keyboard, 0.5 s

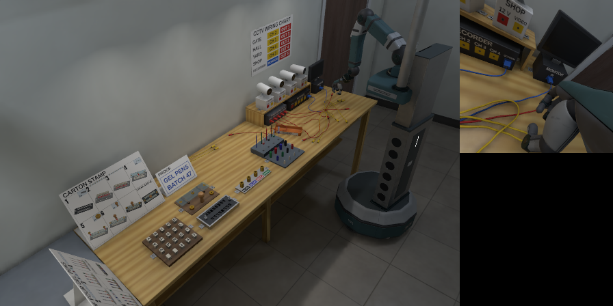R 707 1168 2254, -10 99 -10, -34 6 94, 13, tips 17 27 106, 17 67 107, 7 43 74. Base. Camera 1243, -4 59 81, 100 6 0

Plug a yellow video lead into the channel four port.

> d42 r2 w26 i6 q7 l7
